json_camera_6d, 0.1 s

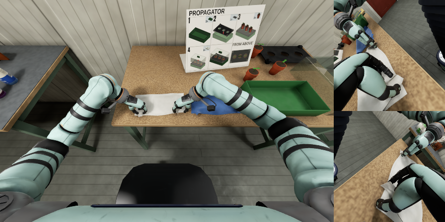R 68 2 552, 0 52 86, -100 2 -1, 22, tips 13 18 104, 12 67 105, 6 37 61. L -131 8 549, 0 52 86, -100 2 -1, 9, tips 14 -25 103, 14 -56 103, 5 -36 59. Base. Head 0 50. Camera 495, 0 -49 -87
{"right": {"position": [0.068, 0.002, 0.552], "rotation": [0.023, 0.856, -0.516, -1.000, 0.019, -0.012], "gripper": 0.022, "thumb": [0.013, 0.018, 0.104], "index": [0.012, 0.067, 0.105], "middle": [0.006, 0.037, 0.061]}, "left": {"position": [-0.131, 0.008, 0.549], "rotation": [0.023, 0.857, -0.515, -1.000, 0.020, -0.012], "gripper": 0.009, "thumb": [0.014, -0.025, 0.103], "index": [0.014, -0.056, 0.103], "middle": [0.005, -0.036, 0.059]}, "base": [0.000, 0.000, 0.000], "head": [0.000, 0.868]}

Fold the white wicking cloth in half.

{"right": {"position": [0.070, -0.002, 0.545], "rotation": [0.023, 0.856, -0.516, -1.000, 0.020, -0.012], "gripper": 0.018, "thumb": [0.013, 0.012, 0.104], "index": [0.012, 0.066, 0.105], "middle": [0.006, 0.037, 0.062]}, "left": {"position": [-0.133, 0.005, 0.543], "rotation": [0.023, 0.857, -0.515, -1.000, 0.019, -0.013], "gripper": 0.008, "thumb": [0.014, -0.025, 0.104], "index": [0.014, -0.056, 0.104], "middle": [0.005, -0.036, 0.056]}, "base": [0.000, 0.000, 0.000], "head": [0.000, 0.869]}
